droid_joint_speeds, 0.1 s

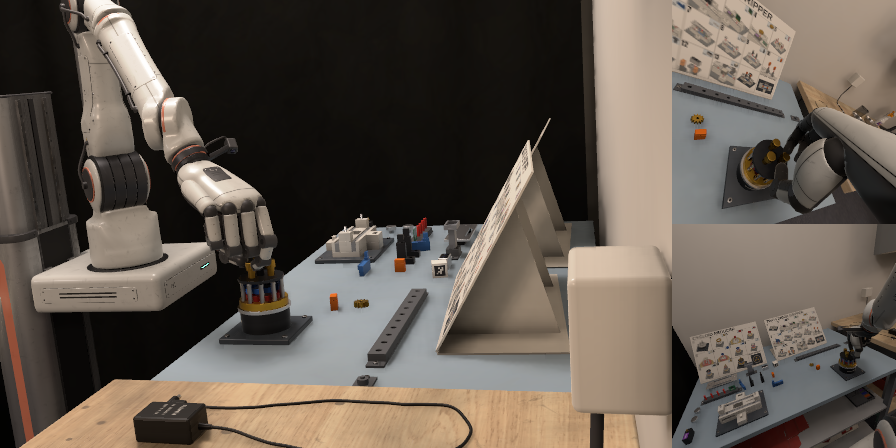R joints 42 -7 137 30 13 -44, 445 -285 114, 5 -3 -100, 84 -54 6, 7, tips 27 49 154, 25 93 159, 9 62 106, -14 58 94, -30 56 84. Torso joints 506. Base. Camera 935 -1485 424, -26 95 -19, 96 25 -9

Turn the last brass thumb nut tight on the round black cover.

[0.09, 0.21, -0.23, 0.14, 0.06, -0.23, 0.97, 0.000, 0.000, 0.000, 0.004, -0.022, -0.004, 0.000, 0.000, 0.000, 0.000, 0.000, 0.000, 0.000, 0.000, 0.000, 0.000, -0.001, 0.000, -0.01]
